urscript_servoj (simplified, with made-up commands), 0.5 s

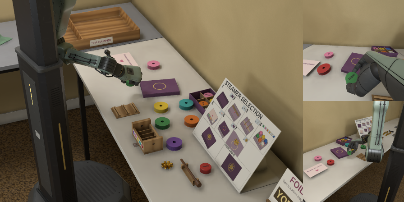R joints 71 -30 125 48 -88 -33, 307 -84 90, 24 51 -83, 90 -43 0, 24, tips 20 27 148, 19 86 150, 8 53 78, -14 50 70. Torso joints 736. Base. Camera -875 -1869 1390, 49 67 -55, 80 -59 0
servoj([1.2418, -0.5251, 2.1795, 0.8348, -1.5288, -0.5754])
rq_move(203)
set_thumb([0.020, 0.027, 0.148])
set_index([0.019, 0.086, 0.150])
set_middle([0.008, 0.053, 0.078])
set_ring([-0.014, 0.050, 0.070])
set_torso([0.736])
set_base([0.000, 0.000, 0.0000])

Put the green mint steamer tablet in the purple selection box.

servoj([1.1374, -0.2951, 2.0511, 0.7739, -1.4127, -0.3272])
rq_move(236)
set_thumb([0.020, 0.033, 0.147])
set_index([0.020, 0.080, 0.149])
set_base([0.000, 0.000, 0.0002])
